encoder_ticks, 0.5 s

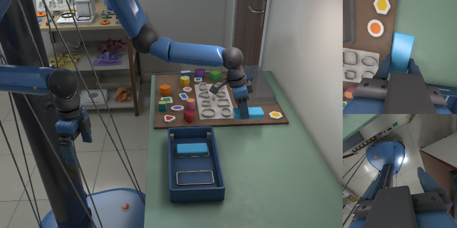R joints 4 -49 142 0 -93 -4, 150 -221 166, 0 0 -100, 0 -100 0, 94. L joints -6 20 71 -6 -77 21, 609 180 99, 25 7 -96, 25 -97 0, 49. Torso joints 812. Base. Camera 607 -883 793, -21 80 -56, 97 23 -3
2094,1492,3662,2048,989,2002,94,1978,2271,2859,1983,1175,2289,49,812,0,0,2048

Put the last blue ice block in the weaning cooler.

2093,1492,3662,2048,989,2003,94,1814,2220,2931,1948,1134,2451,38,812,0,0,2048
